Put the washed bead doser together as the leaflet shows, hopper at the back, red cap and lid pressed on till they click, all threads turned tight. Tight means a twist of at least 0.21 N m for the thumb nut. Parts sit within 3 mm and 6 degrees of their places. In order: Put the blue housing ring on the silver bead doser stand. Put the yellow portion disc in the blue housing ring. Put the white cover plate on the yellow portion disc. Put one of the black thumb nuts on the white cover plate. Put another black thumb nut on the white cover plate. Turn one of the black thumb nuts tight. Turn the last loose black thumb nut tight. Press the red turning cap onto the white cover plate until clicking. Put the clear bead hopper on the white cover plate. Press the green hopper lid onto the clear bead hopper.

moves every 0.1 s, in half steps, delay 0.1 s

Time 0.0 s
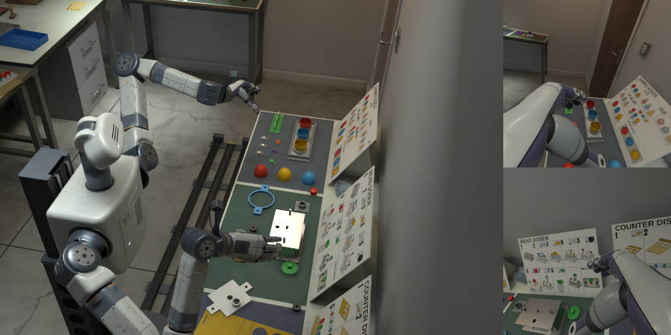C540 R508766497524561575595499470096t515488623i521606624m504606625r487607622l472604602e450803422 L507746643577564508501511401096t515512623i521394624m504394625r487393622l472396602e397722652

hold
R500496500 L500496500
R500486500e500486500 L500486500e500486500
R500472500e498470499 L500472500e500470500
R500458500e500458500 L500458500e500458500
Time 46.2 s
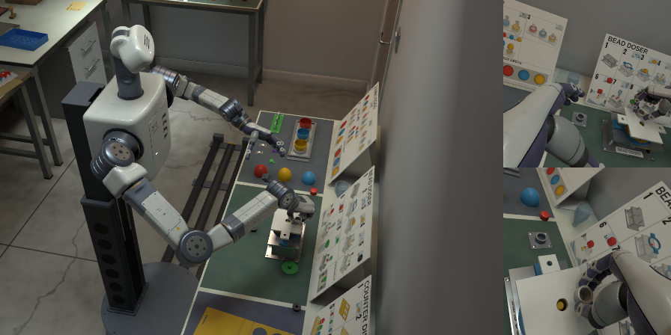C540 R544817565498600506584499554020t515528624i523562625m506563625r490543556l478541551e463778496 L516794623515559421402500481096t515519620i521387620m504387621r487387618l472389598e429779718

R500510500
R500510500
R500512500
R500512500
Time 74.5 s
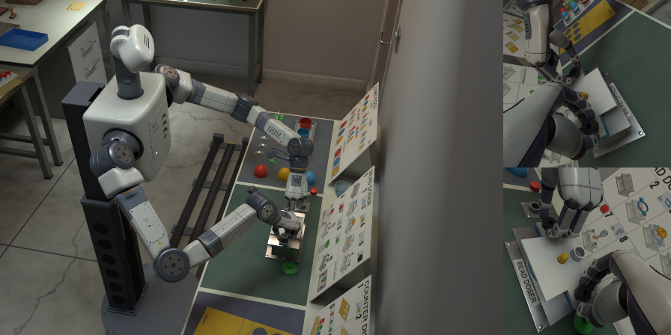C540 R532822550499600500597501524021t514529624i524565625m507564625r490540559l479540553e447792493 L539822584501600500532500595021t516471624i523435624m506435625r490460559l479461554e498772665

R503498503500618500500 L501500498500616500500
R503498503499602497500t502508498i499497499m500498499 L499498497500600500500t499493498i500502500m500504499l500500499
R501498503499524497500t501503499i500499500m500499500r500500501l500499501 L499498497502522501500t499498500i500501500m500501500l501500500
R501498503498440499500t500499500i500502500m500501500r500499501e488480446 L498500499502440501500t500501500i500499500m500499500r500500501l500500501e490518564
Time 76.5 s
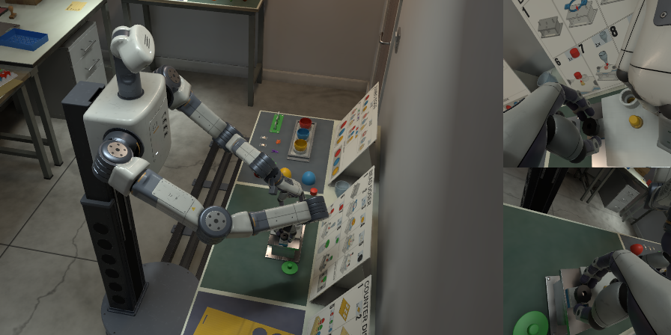C540 R532821550500600501432499573031t514524624i523570625m506570625r490540565l479539560e477766509 L539822584500600499402500482031t516476624i524430625m506430625r490460566l479461559e480797653

hold
R502502501498546499500t501503500i500498500m500498500e474514456 L501502498502546501500t499497500i500504500m500503500e509488545
R502502501498592499500t501511500i500490500m500489500 L501502498499592502500t499489500i500512500m500512500
R499500497500614500500m500489501 L499500502500612500500i500511500m500511500
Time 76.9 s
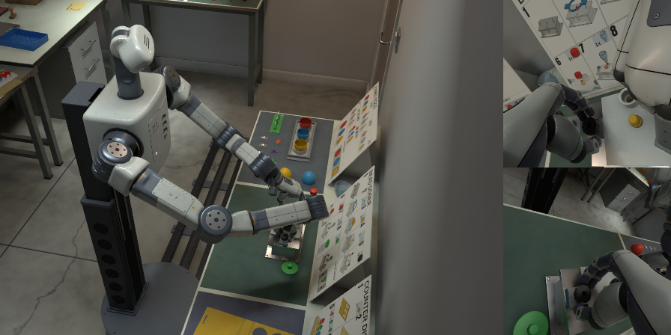C540 R533822550500600499448501585028t515525624i523569625m506569625r490540565l479539560e472769501 L539822584500600500400500502028t515475624i524432626m506432625r490460566l479461559e481794661

R498498499502616501500t500501500i500498501m500499501 L499498502498614499500t500499499i500500499m500500499
R498500499503614499500t502505498i499502499m500502498l500500499 L497500501498612499500t501495498i499500498m500499498r500500498l500500499
R498500499503608499500t503510496i499500498m499500497r500500497l500500497 L499500502497608501500t501490497i499503498m500502497r500500497l501500497
R497498501503604499500t503511497i499498499m499497498l501500497e435544473 L500498500497604501500t500492498e536444526
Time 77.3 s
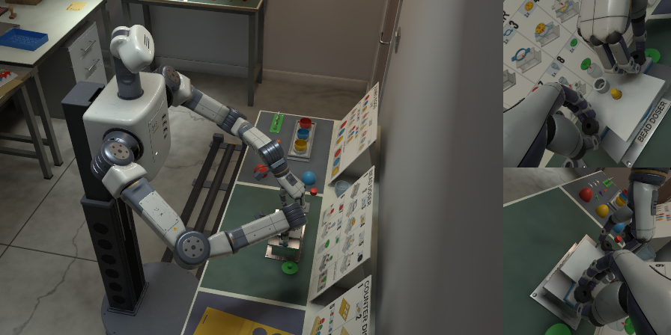C540 R533822550500600499517501599023t514528625i524566626m507566626r490540565l479539559e460774489 L539822584500600501425499567023t515472624i524434625m506434625r490460566l479461559e484788672

R499498504503600499500i500496499e440572510 L500498500497602501500t500491498i499506499m500506498r500500497e547430511
R501498504501602498500t502509498i499494499m500496499r500500497l501501497e451574529 L500498500498602499500r500500497l500500498e550434489
R501498504501602498500t502510498 L502498501498600499500l500500498
R501498503499602497500r499500497 L500498500497600501500t499490498r500500497l500500498
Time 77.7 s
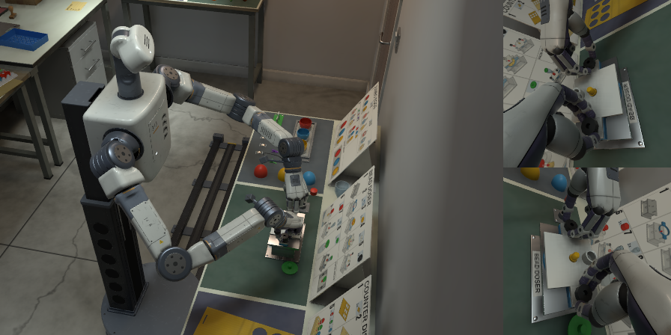C540 R532822550499600500584501554021t514529624i523566625m506564624r491540561l479539555e447788489 L539822584500600501500499600020t516471624i524436625m506435625r490460561l479461556e495773672

R501498503499608497500t503511497i500496499r499500497l500500498 L500498500497606501500l500499498
R501498503498614499500l500500498 L500498500500612500500r500499497l500499498
R501498503500616500500t504511497r500501497 L500498500500616500500
R501496503499588497500t502507498i499497499m500498499r500501499 L501498498500588500500t500494498i500503499m500503499r500500499
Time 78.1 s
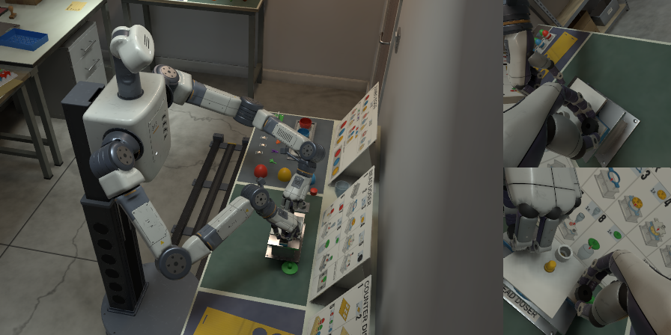C540 R532822550499600500598501479020t514529624i524566625m506564624r490540558l479540553e448798505 L539822584500600500570500571020t516471624i523436625m506435625r490459558l479460553e502768651

R502496501499506497500t501502500i500499500m500499500r500500501l500500501 L499498497500504500500t500499500i500501500m500501500r500501501l500500501e504492495
R502498501498428499500t500499500i500502500m500502500 L498498499502426501500t500501500i500498500m500498500e487522580
R502498501498392499500t500497500i500504500m500504500 L497500501502390501500t499503500i499496500m500496500
R502498501500386500500t499497500i500504500m500504500 L499500502500386500500t500503500i500495500m500495500
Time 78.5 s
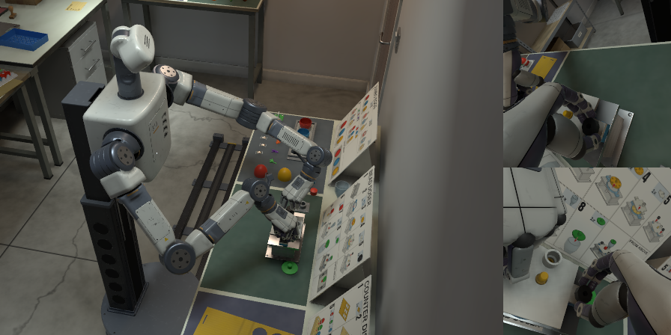C540 R532822550499600500599501487023t514527624i524566625m506566624r490540559l478540553e447795498 L539822584500600500563500578024t515473625i524435625m506434625r491460559l478460554e500770660

R500498500503390499500i500501500 L500500500498390499500i500497500m500497500
R501498498503394499500 L500500500498394499500t500502500i500498500r500500502l500500502e461526576
R501498498503396499500t501498500i500500501r500500502l500500502 L498500499498398499500l500501504e453550544
R501498498503398499500m500501501r500498503e542436473 L498500499498400499500m500499500r499499504e448566519
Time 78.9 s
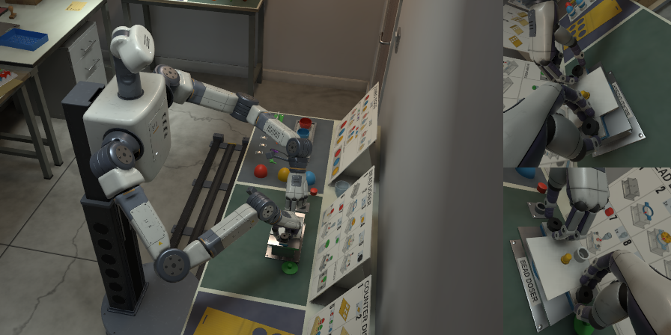C540 R532822550500600499579501561028t513525624i524568625m506569624r490540559l478540553e449785487 L539822584500600501490499599030t515476625i524431625m506430625r491460560l478460555e491777675

R501500498502398501500i500501500r500498503e556432488 L500502500500398500500r500500504l501501503
R503498497502398501500i500501500r500500502l500500502 L502500501501396498500r500499503
R503498499502394501500m500501500r500500502 L502500501501394498500r500500502l500500502
R502498501502390501500r500500502 L502500501501390498500r500500502l500500501
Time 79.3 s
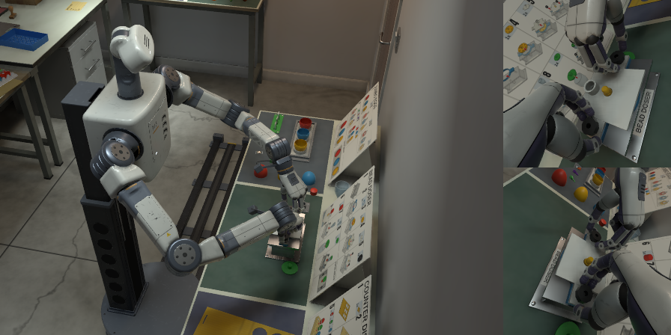C540 R532822550500600499526501597031t514523624i524569625m506570625r490539562l478540556e458776487 L539822584499600500432499573031t515476624i523430625m506430625r490460564l479461558e485785675

R502498501502386501500r500500502l501500502 L502500501503384499500
R502498501500386500500 L500500500503384499500
R500498500499434502500t501512500i500488500m500488500r500501502l501499502 L498500499503434499500t500488500i500512500m500511500
R499498502499524502500e488502479 L500500500503524499500
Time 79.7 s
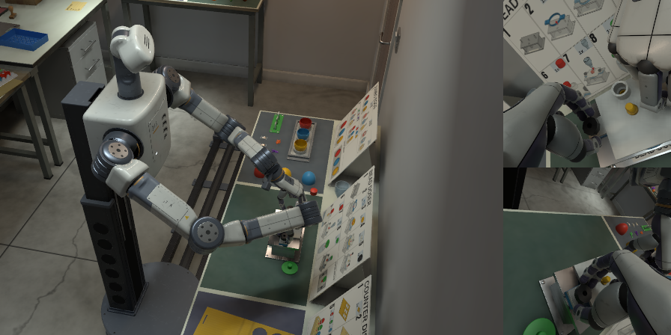C540 R532822550501600500447500585032t514523624i524570626m506570625r490539564l479540558e473769504 L539822584499600499400499500031t515476624i523430625m506430625r490460566l479461559e481795659

R498502499497588501500t501503499i500497499m500499499r500501501 L499500502503588499500t500495500i500505500m500505500
R498502499500612500500t501505498i499498498m500502499r500501499l500500499 L497500501501612498500t500495498i499500499m500498499r500500499
R499502497500614500500t503511497i498497498m500499498r500500497l500500497 L498502499500614500500t500491497i499502498m500500498r500500497l500500498
R500500500501610498500t503512497i499495498m500497498r500500497l501500497 L500500500500610500500t500489496i499505497m500503497l501500497
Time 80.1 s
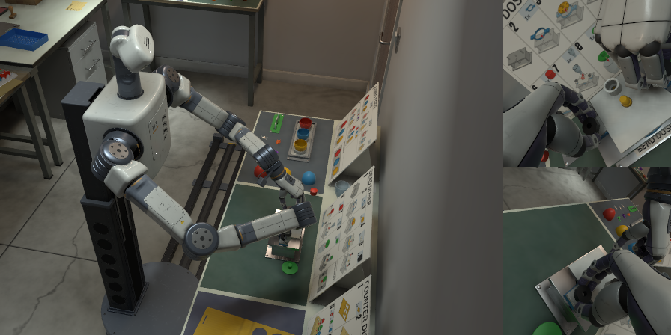C540 R532822550500600499487501599022t514528624i524565626m506565625r490540566l479539559e466772494 L539822584500600500409500542022t516471625i524435626m506435626r490460566l479461559e483791668

R499498502503606499500i499493498m500495498r500500497e432536457 L500498500498608499500t500491497m500504498r500500497
R499498504503602499500t503511497r500500497l501501498e437562495 L500498500496604501500t500489497i499508498m500506499r500500497l501499497e539442517
R499498504501602498500m500496499r500500497l500500498e445576522 L501498498497602501500e549430499
R499498502501602498500r500500497l500500498 L500498500498598499500i499507499r500500497l500500498
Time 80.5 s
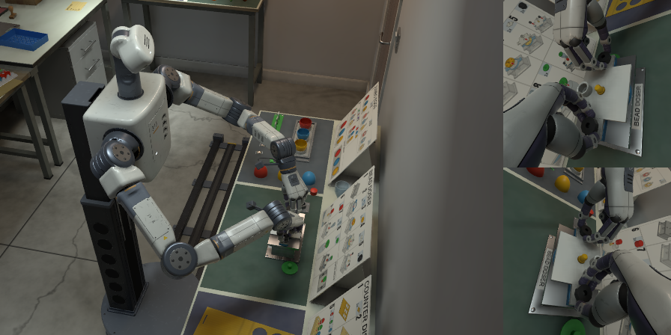C540 R532822550499600500559501580020t514529624i524565625m506564624r490540562l479539556e452781486 L539822584500600501465499594020t515470624i524435625m506434624r491460562l479461556e489780676

R499498502501602498500i499494499r500500497l500500498 L500498500498600499500i499506499r500500497l500500498
R501498503501604498500 L500498500497604501500
R501498503498610499500 L500500500499610502500r499499498l500499498
R501498503498614499500t504511497r499501498l500501499 L498500499500614500500
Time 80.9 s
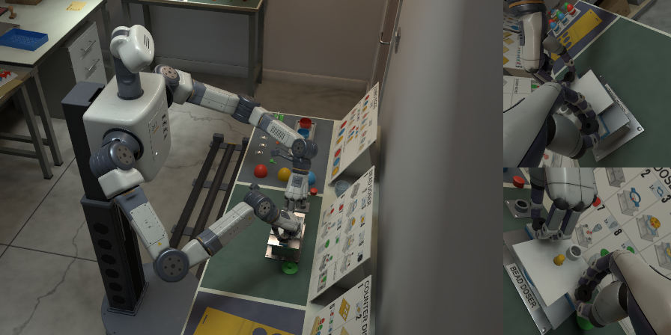C540 R532822550499600501598500519020t514529624i524565626m506564625r491540559l479540553e446793494 L539822584500600500536500593020t516470624i524436626m506435625r491460559l479460553e497772666

R501498503498614499500t503510498r500501499 L498500499500612500500t500490497i499506498
R501498503499550497500t502505499i500498499m500499499e519506540 L498498499500548500500t500495499i500502499m500502499e513474447
R501498503498462499500t500500499i500501500m500501500r500499501l500499501 L498500499502460501500t501500500i500499500m500499500r501501501l500501501
R501498503498404499500t501498500i500503500m500503500r500499501 L497500501503402499500t500502500i500497500m500496500
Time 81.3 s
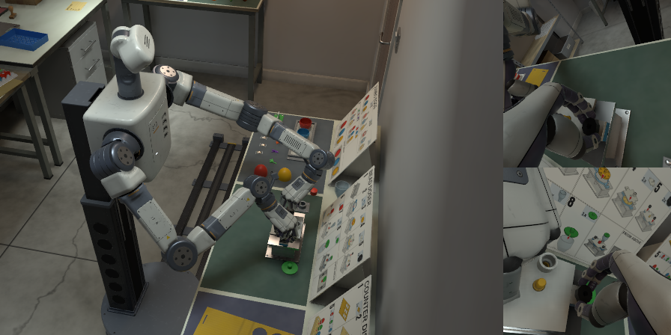C540 R532822550500600501592500460021t514528624i524564625m506564624r491541557l479540552e449797505 L539822584500600500583500556021t516472624i524436625m506435625r490459558l479459552e502767651

R499498502500386500500t500496500i500505500m500505500 L499498502500386500500t500504500i500495500m500495500
R500498500501388498500m500504500 L500500500500388500500t500504500i500494500m500495500r500500502l500500502e466524607
R501500498503394499500m500502500 L500500500500396500500i500496500m500497500r499500503l501500504
R501500498502398501500i500502500m500501501r500500502l501500502 L498500499498400499500r499501503e464524566
